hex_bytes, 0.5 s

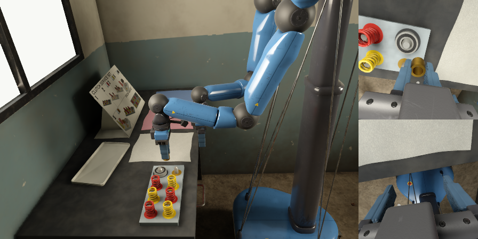R 42 715 1117, 0 100 0, 9 0 100, 94. L -117 653 928, 0 100 0, 9 0 100, 27. Base. Camera 1545, -5 48 88, 100 9 0

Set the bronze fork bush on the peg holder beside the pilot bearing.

80080080080080080000063D6A8844800800800C5D800800800
